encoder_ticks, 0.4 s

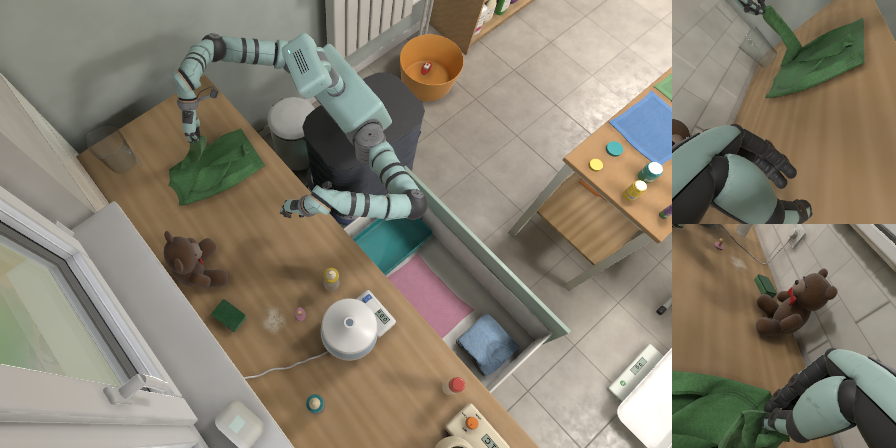R joints 121 57 -57 79 129 -99 39, 616 -89 456, 0 0 -100, 70 71 0, 0, tips 13 32 105, 18 42 105, 4 40 105. L joints 115 108 -71 114 144 -79 12, 489 295 379, 0 0 -100, -69 72 0, 23, tips 13 -22 104, 17 -57 105, 3 -57 106. Torso joints 97. Base. Camera 732 912 1883, -20 -32 -93, -82 57 -1
3424,2694,1403,2946,3510,922,2496,0,13,32,105,18,42,105,4,40,105,3357,3275,1241,3348,3691,1146,2179,23,13,-22,104,17,-57,105,3,-57,106,97,0,0,2048

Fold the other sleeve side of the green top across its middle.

3446,2612,1376,2919,3448,956,2550,0,18,72,79,15,16,89,5,28,97,3357,3275,1241,3348,3691,1146,2179,23,13,-21,105,18,-57,105,3,-57,105,97,0,0,2048
